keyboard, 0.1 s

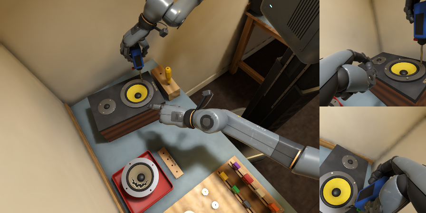R -138 590 556, -1 100 1, -98 -1 -20, 35, tips 13 25 123, 26 74 124, 6 79 124, -16 81 121. L -38 691 355, -28 84 46, 95 30 2, 0, tips 35 -78 94, 30 -110 121, 6 -40 65, -13 -38 59. Base. Camera 928, -7 87 48, 100 9 0

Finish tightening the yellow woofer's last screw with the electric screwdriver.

R> q1 x15
